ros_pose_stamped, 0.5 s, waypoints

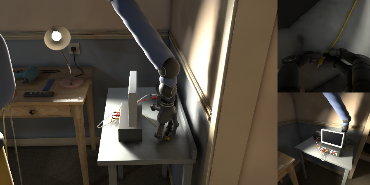R -407 -783 2, 1 -3 -100, -2 -100 3, 10, tips 0 -16 158, 15 22 158, -15 11 160. Base. Camera -954 124 787, 55 -70 -46, -79 -62 0
pose: {position: {x: -0.4066, y: -0.7827, z: 0.0022}, orientation: {x: 1.000, y: -0.008, z: 0.003, w: 0.016}}
gripper: {position: 0.0099}
thumb: {thumb_x: 0.0000, thumb_y: -0.0158, thumb_z: 0.1582}
index: {index_x: 0.0152, index_y: 0.0224, index_z: 0.1581}
middle: {middle_x: -0.0152, middle_y: 0.0110, middle_z: 0.1604}
base: {forward: 0.0000, left: 0.0000, turn_left: 0.000}

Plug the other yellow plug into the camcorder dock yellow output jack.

pose: {position: {x: -0.4062, y: -0.7830, z: -0.0006}, orientation: {x: 1.000, y: -0.005, z: 0.002, w: 0.017}}
gripper: {position: 0.0000}
thumb: {thumb_x: 0.0000, thumb_y: -0.0073, thumb_z: 0.1536}
index: {index_x: 0.0152, index_y: 0.0149, index_z: 0.1569}
middle: {middle_x: -0.0152, middle_y: 0.0024, middle_z: 0.1559}
base: {forward: 0.0000, left: 0.0000, turn_left: 0.001}
